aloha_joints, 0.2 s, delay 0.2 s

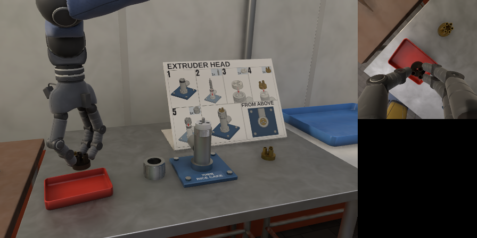R joints 119 -11 -127 67 -60 42 -127, 858 229 98, 0 0 -100, 46 -89 0, 24, tips 0 -25 176, 15 20 178, -15 22 178. Torso joints 520. Camera 208 360 401, 80 -51 -33, -53 -85 1
[2.074, -0.197, -2.216, 1.167, -1.048, 0.730, -2.223, 0.16, 0.000, -0.025, 0.176, 0.015, 0.020, 0.178, -0.015, 0.022, 0.178, 0.520]

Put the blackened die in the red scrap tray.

[2.067, -0.194, -2.214, 1.173, -1.042, 0.715, -2.217, 0.06, 0.000, -0.013, 0.172, 0.015, 0.011, 0.175, -0.015, 0.014, 0.176, 0.520]
